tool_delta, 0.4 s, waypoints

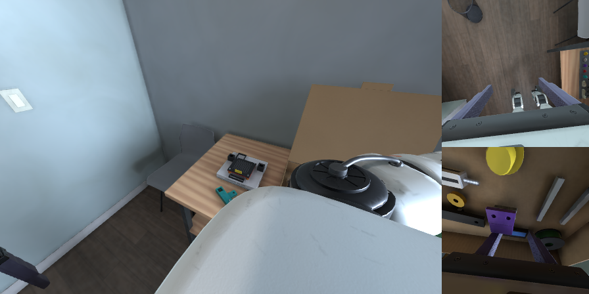R 488 564 192, -27 82 -50, 88 0 -48, 69. L -402 397 33, 0 100 0, 50 0 87, 128. Base. Head -60 34. Camera 590, 0 57 82, 100 0 0

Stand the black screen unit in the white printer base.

R474477459500500500489 L500500500 B500500500 E501500
